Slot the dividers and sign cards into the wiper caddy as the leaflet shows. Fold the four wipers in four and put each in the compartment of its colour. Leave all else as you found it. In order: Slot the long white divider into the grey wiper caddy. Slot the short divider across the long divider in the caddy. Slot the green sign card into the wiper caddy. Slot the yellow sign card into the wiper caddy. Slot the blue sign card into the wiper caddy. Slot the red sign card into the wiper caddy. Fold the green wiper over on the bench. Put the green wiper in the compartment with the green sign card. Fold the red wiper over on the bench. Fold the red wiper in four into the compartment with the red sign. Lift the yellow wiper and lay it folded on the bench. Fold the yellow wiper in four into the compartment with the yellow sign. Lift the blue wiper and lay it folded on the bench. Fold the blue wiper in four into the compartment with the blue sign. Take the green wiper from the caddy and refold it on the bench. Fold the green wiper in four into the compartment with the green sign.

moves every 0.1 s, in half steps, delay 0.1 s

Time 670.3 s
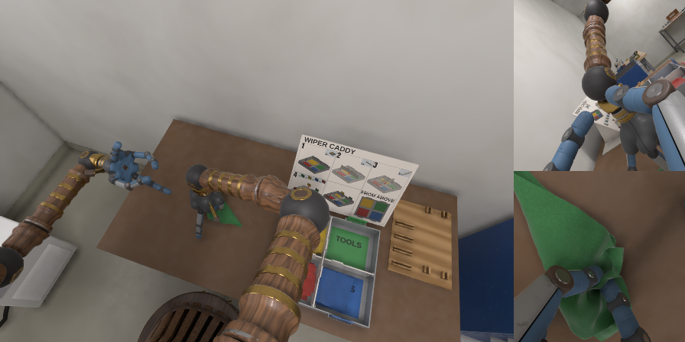C562 R458772349500600500405500532000t500492679i621500675m500512680r380500675e531647297 L417705356592474470469500405028t500524679i646500657m500477679r354500658e330697278

Ri496500501r505500502
Ri497500501
Ri498500501r502500501
hold
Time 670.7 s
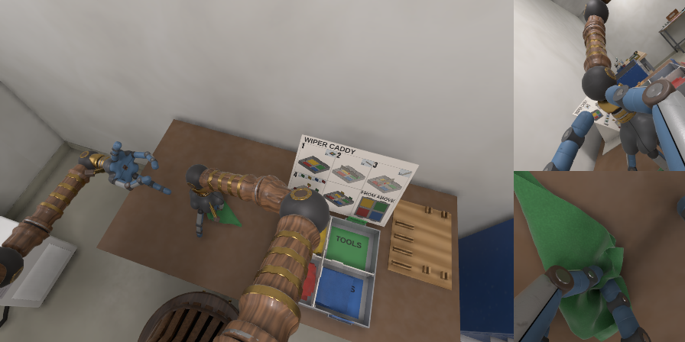C562 R458772349500600500405500532000t500492679i616500677m500512680r384500677e531647297 L417705356592474470469500405028t500524679i646500657m500477679r354500658e330697278

hold
R501500498
R501496498
R501490498
R501484498
R501478498
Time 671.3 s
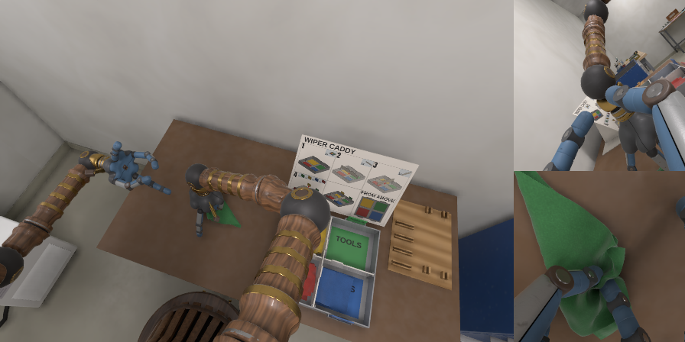C562 R458770349500600500405500532000t500493679i616500677m500512680r384500677e532647297 L417705356592474470469500405028t500524679i646500657m500477679r354500658e330697278

R503474497
R503472497e506482507
R501472498
R500474498
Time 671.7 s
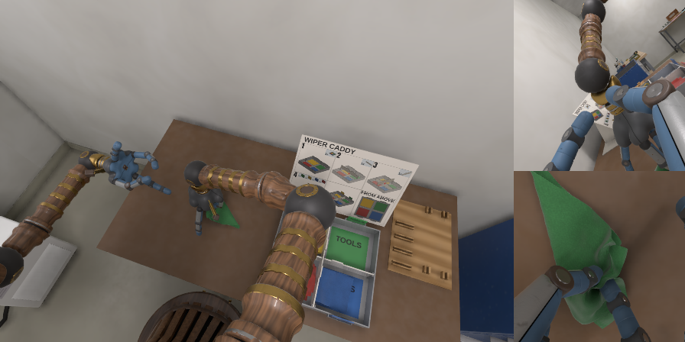C562 R459764349500600500405500532000t500493679i616500677m500512680r384500677e534643298 L417705356592474470469500405028t500524679i646500657m500477679r354500658e330697278

R500474498
R501474498
R501476498
R501480498
